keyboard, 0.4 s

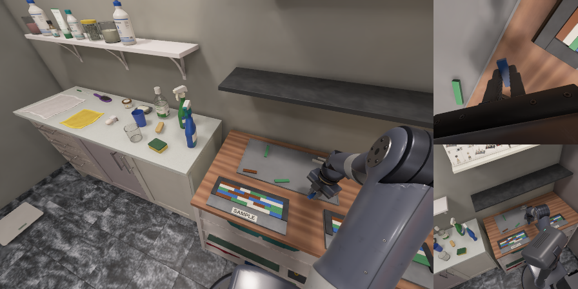R 427 651 368, 0 100 1, 40 1 -92, 15. Base. Camera 1535, 0 69 73, 100 0 0

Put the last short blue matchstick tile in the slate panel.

> d71 s65 e11 x15
